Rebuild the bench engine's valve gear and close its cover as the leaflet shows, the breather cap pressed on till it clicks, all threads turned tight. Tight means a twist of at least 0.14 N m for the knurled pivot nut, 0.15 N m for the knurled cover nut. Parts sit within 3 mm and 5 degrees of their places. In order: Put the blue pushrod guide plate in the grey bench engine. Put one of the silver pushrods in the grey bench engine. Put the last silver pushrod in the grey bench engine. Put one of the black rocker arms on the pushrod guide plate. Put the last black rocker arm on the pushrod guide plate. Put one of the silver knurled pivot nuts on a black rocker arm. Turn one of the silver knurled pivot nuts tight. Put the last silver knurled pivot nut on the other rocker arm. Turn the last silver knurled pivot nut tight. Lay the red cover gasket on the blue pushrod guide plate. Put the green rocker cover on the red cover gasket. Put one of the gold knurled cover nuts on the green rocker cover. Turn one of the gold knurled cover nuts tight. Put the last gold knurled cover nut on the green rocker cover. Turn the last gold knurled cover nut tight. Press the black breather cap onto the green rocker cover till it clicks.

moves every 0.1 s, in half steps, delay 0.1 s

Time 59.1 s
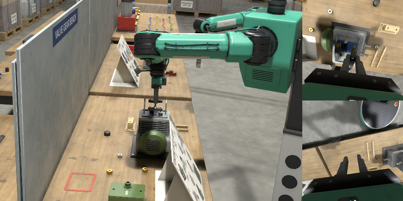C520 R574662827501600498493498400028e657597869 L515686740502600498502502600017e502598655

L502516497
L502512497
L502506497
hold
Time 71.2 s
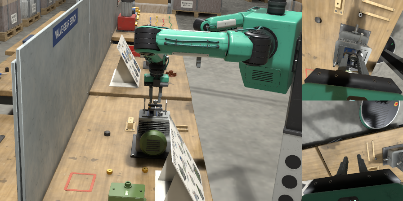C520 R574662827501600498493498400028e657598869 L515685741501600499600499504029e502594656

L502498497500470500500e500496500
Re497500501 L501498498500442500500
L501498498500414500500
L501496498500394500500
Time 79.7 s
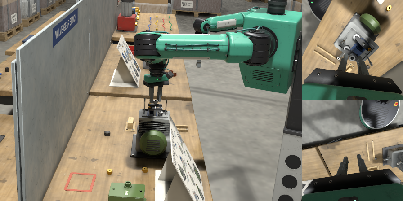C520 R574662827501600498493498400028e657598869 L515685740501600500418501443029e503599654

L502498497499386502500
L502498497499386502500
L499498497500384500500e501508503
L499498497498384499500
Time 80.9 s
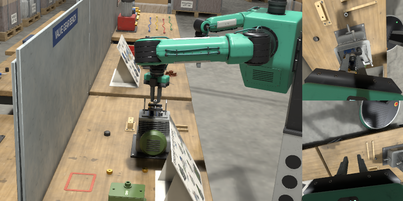C520 R574662827501600498493498400028e657598869 L515685740501600499590499457020e503604652

hold
L498498499500532500500
L498498499502564501500
L498498499502588501500e499486506
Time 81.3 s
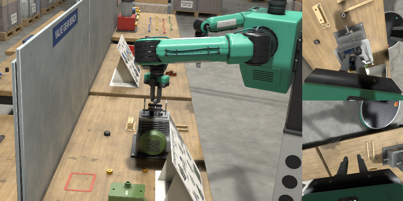C520 R574662827501600498493498400028e657598869 L515685740501600499583499444020e503604652

L498498499502606501500
L498498499502616501500
L498498499502618501500
L499500497502616501500e499488502
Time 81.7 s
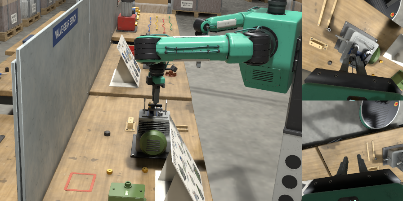C520 R574662827501600498493498400028e657598869 L515685740501600499518499402020e503601653

L499500497504616500500
L499500497503616499500
L499498497502616501500e499490502
L499498497502616501500
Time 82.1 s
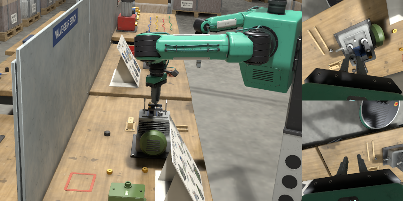C520 R574662827501600498493498400028e657598869 L515685741501600499436500424020e503599654

L499498497503616499500
L499498497503616499500e500490504
L498500496503616499500
L498500496502616501500
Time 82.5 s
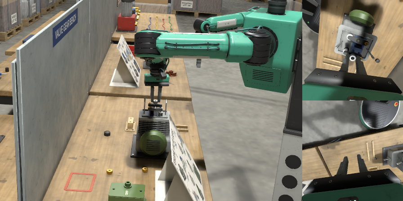C520 R574662827501600498493498400028e657598869 L515685741501600499400501501020e502597655

L498500496502616501500
L498500496502616501500e500490504
L498500496502616501500
L498500496502616501500
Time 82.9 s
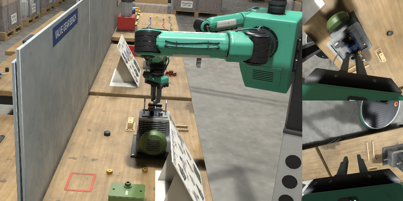C520 R574662827501600498493498400028e657598869 L515685741501600500437501577020e502596655

L497500498501618503500
L497500498501616503500
L497500498502616501500e498492503
L497500498502616501500
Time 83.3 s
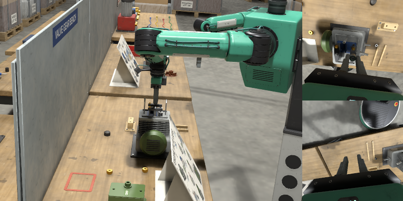C520 R574662827501600498493498400028e657598869 L515685740501600499519501598020e502595656

L497500498503616502500
L497500498504616500500e501492503
L497500498503612499500
L497498498502596501500
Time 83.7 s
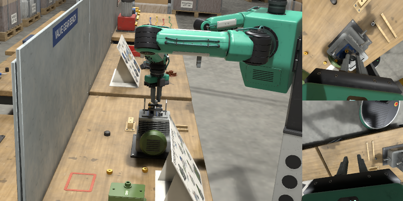C520 R574662827501600498493498400028e657598869 L515685740501600499588500548020e502593656

L498498499502574501510
L498498499502544501509
hold
hold
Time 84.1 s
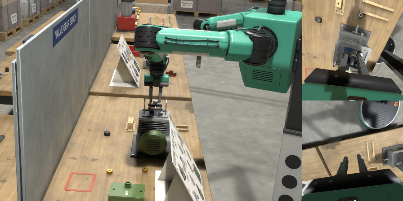C520 R574662827501600498493498400028e657598869 L515685741500600499600500504029e502593657

L502498497500496500500
L501498498500472500500
L501498498500444500500
L500498496500418500500
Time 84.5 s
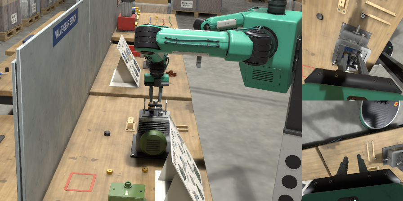C520 R574662827501600498493498400028e657598869 L515685741500600499598500519029e502593657

L500498496500400500500e500500500
L502498497500392500500
L503498499500390500500
L501500498501390498500
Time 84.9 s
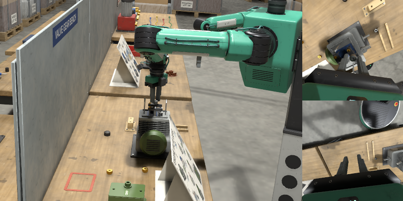C520 R574662827501600498493498400028e657598869 L515685740500600499558500582029e502593656

L499498497500392500500e498508499
L499498497498392499500
L501498498500392500500e499504502
L502498497500390500500
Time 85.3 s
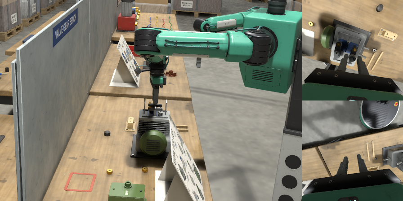C520 R574662827501600498493498400028e657598869 L515685741501600499478501597029e502595656

L502498497500390500500
L502498497500390500500e500504500
L502500497500392500500
L501500498500392500500
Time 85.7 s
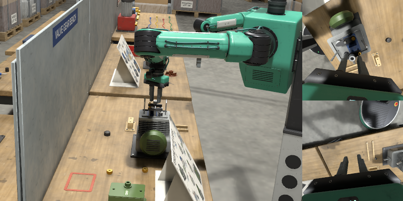C520 R574662827501600498493498400028e657598869 L515685740500600500413501548029e502596655

L501500498498394499500
L501496498500408500500
L502498497500430500471e500502500
L502498497500462500500
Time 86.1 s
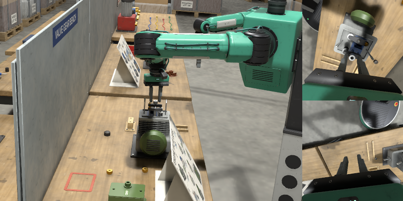C520 R574662827501600498493498400028e657598869 L515685741501600499403500477029e502598654

L501498498500488500500
hold
L498498496500506500500
L498498496500530500500
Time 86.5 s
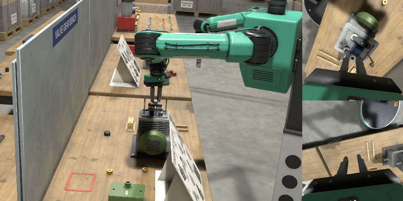C520 R574662827501600498493498400028e657598869 L515685741501600499406501467020e502598655

L498498496502556501500
L498498496502582501500
L498498496502602501500e500490504
L498498496502610501500
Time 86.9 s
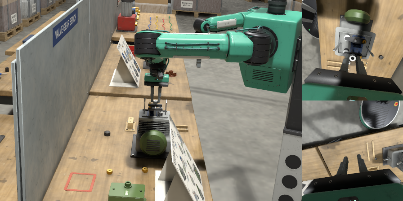C520 R574662827501600498493498400028e657598869 L515685741501600499401501515020e502597654

L498498496502612501500
L498498496502612501500
L498498496502610501500e499490506
L497498498501610503500
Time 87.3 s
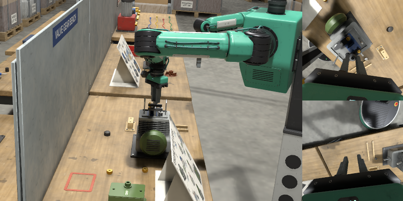C520 R574662827501600498493498400028e657598869 L515685740502600499445502583020e502596655

L497498498502612504500
L497498498503612502500
L497498498502610501500
L497498498502610501500e500492507
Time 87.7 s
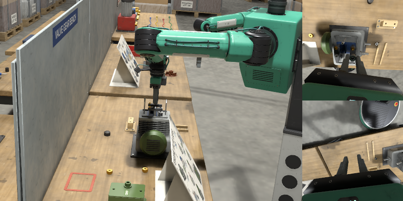C520 R574662827501600498493498400028e657598869 L515685740501600499525501597020e502595656

L497498498502612501500
L497498498503614502500
L499498497502610501500
L501498494500594500500e500494507
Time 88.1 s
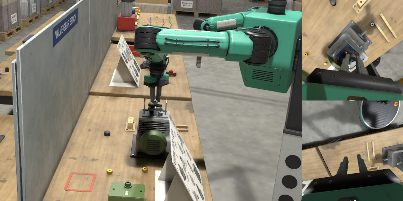C520 R574662827501600498493498400028e657598869 L515685741501600500588499547021e502593656

L500498493502574501500
L499498495502544501500
hold
hold
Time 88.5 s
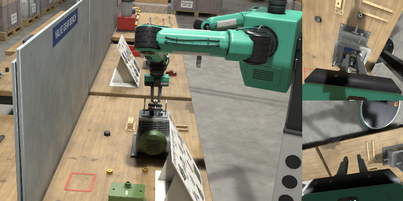C520 R574662827501600498493498400028e657597869 L515685741501600500600499506020e502593656

L498498496499504502512
hold
hold
hold
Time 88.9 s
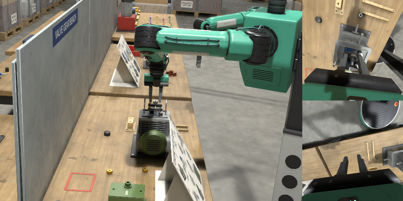C520 R574662827501600498493498400028e657597869 L515685740501600499600499505032e502592657

R500500496500504500500 L504494498
R491510488500526500500 L504476498
R478522478502554501503 L500454496500498500500
R470532468502574501500 L491438488500486500500
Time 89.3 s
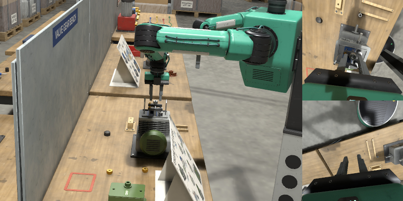C520 R572664826501600498478498402030e655598869 L515682740500600499600500505032e502591656

R465538465500586500500e444518497 L484434477500470500500
R463540464500592500500e439516494 L471444458500442500500e506468455
R465540465500592500500 L458462441500418500500e507476437
R464540463500592500500 L450480431500408500500e508490431
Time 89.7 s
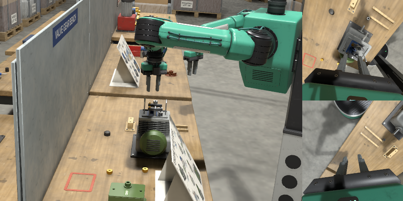C520 R564672819501600498423499436031e644602868 L510669734500600499593500537032e503584648

R464540463500592500503 L449492429499408497500e510498436
R465540465502592501500 L448502430498408499500e510502439
R465540465502592501500 L449508433500408500500e512504444
R465540465499592502500 L452518435500408500500
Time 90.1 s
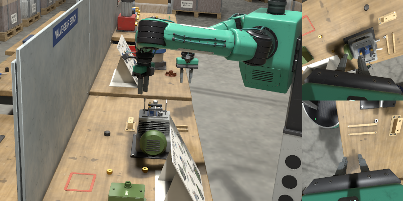C520 R556682811501600499400501502034e632608865 L498668719501600499545500589032e506582633

R466540466499592502503 L455526439500406500500
R466538466500592500500 L457538443497406501500
R464540467502592501500 L460548446497408501500e506518478
R464540467502592501500e453536473 L461552447500408500500
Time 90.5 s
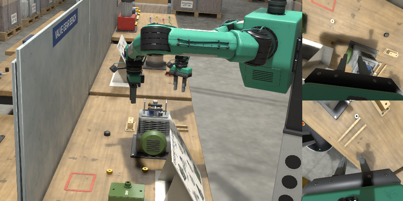C520 R548691804501600498425502566037e621616861 L488676705501600499475501597032e508586623

R465540468500592500500 L461552447500408500500
R465540465499592502500 L463556448500406500500
R466542466502592501504 L463558448499406502503
R465538468502592501500 L462556450499408502500
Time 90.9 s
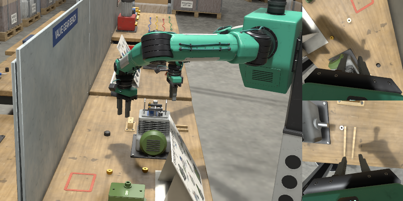C520 R540701796501600498486502599039e612625854 L479688694501600500418501557032e510591617

R465540468501592503500 L462556450500408500500
R465540468499592502500e466542459 L462556450500408500500e502526497
R466540466500592500500e465540456 L462556450499408502500
R465540468502590501500e467542453 L462554450499408502500
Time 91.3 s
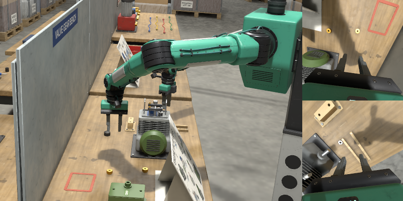C520 R531710789501600498554501584041e605635846 L470702682501600500401501489035e511597614

R466540466502592501504 L462556450500406500500
R465538468501592503500 L462556450500406500500
R465538468499590502500 L464556451499408502500
R472534472500578500500 L464554451499408502500
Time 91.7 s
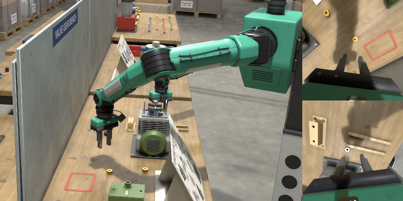C520 R523719782501600498596500529045e599644835 L462715671502600500433501426035e512604614

R478528478502562501500 L464552451500410500500
R487514490501534503500 L470542460499426502500e494530522
L479530472499446502500
L492514486499472502500
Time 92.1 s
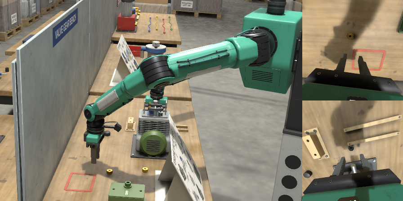C520 R519725777501600498600499491045e596651827 L454726661501600500488500401035e512611617

R504496500500500500500 L500502496499490502500
R503498499
L502496501
hold
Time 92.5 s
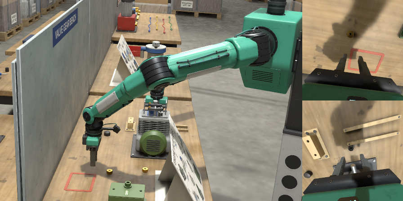C520 R519724778501600498600499491045e596651827 L453727659501600499497499400035e512613617

hold
R503498502 L503496502
R504498505 L504496505
hold
L503496502
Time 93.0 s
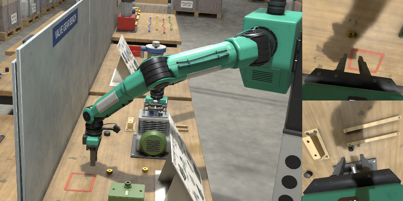C520 R519724778501600499600499491045e596651828 L453727660500600499496499400035e511613617

R502498501
hold
R502504504
R503520511
R503536515
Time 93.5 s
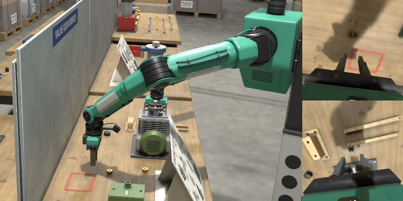C520 R519726779501600498600499491045e596651828 L453727660500600499496499400035e511613617

R502544517500498500500
R502542513
R503536506
R503524502
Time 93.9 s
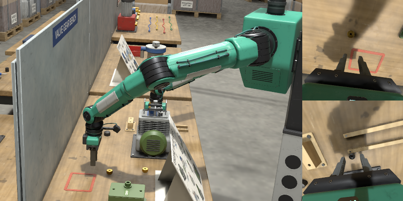C520 R519735781501600498600499492045e597654826 L453727660500600499496499400035e511613617

hold
R502500501
R502498501
hold
R503498499499500502460
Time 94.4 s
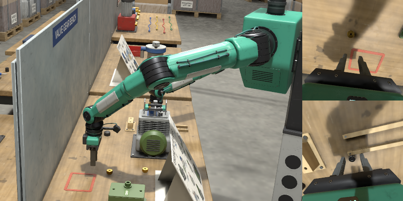C520 R519737782501600498600499492045e597655825 L453727660500600499496499400035e511613617

R502498501500500500460
R503498502500500500460
R503498499500500500478
hold
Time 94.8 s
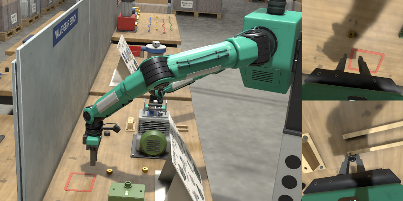C520 R519737782501600498600499492020e597655825 L453727660500600499496499400035e511613617

hold
R502488501
R502468501
R502446501
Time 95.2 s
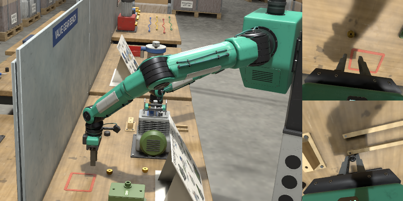C520 R519736781501600498600499492020e597655825 L453727660500600499496499400035e511613617

R503428499
R503426495500482500500e490464522
R502436489500448500500
R501446487500422500500
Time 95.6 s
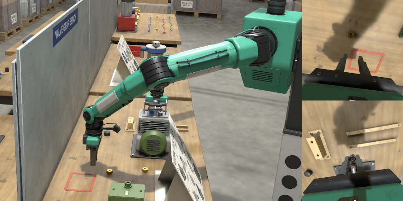C520 R519721781500600499600500503020e596649830 L453727660500600499496499400035e511612617

R500452484500410500500
R500452484500410500500
R501452482498410499500
R503452483498410499500
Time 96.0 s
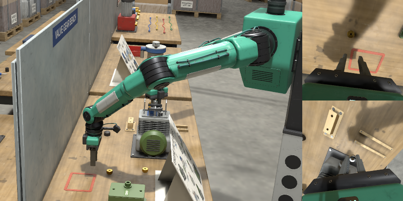C520 R518711777500600499576501565020e592641833 L453727660501600499496499400035e511612618

R501450482500410500500
R501452482500410500500
R501452482500410500500
R501450482500410500500
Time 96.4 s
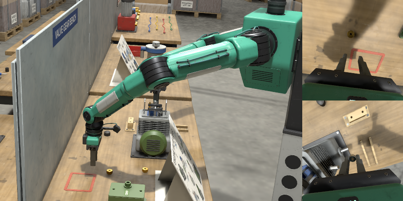C520 R518700773500600498516501599020e588632834 L453727660500600499496499400035e511612617

R501450482500410500500
R501452482500410500500
R503452483500410500500
R501452482500410500500
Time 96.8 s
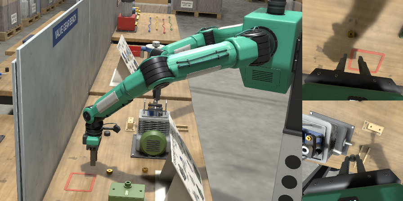C520 R518690769500600499449501586020e585624834 L453727660500600499496499400035e511612617

R502454480500410500500
R501458478500410500500
R501462475500410500500
R500466472500410500500
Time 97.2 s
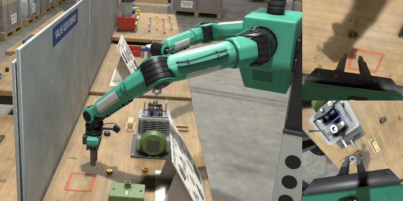C520 R518680764500600499406501533020e581616833 L453727660500600499496499400035e511612617

R502472469500410500500
R502478464500410500500
R502484462500410500500
R499488458500410500500
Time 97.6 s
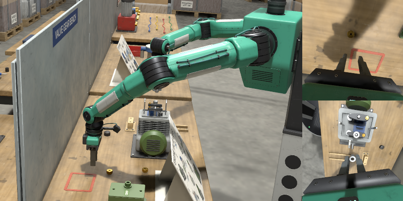C520 R518675756500600498406500465020e577611830 L453727660500600499496499400035e511612617

R499492453500410500500
R500496452500410500500
R500498452500410500500
R500498452502410501500
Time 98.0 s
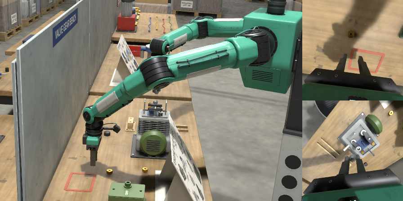C520 R517674746501600498450499413020e572609823 L453727660500600499496499400035e511612617

R500496452501410503500
R500498452499410502500
R500498452500410500500
R499498453500414500500
